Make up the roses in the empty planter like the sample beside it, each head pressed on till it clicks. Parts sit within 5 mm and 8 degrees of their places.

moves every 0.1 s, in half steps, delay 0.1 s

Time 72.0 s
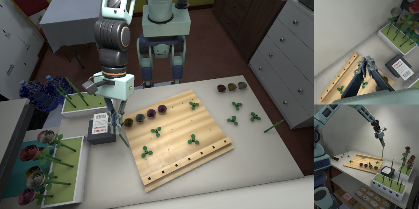C558 R459610299486585449404501527004e490507407

R436490585502504499500
R436490585
R438490584502502499500
R436490585
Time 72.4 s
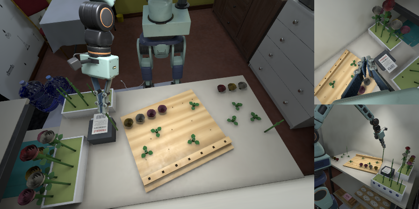C558 R445608318485585450404500529004e482499420

R436492585500502500500
R438492584500504500500
R436492585
R437494582502502499500
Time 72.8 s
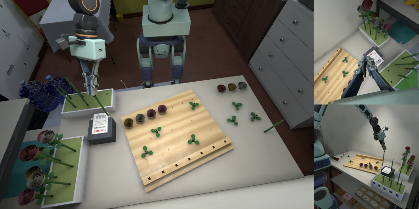C558 R431606337484585450405500531004e475494433

R437500582502502499500
R443514576
R455530561e472504522
R472542537
